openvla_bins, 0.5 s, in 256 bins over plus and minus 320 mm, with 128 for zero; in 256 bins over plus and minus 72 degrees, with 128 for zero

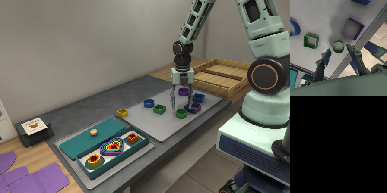R 179 42 947, 6 90 44, 100 -5 -4, 64. Base. Camera 535, -6 -89 -44

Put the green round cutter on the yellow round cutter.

129 137 133 128 128 128 81 128 128 128
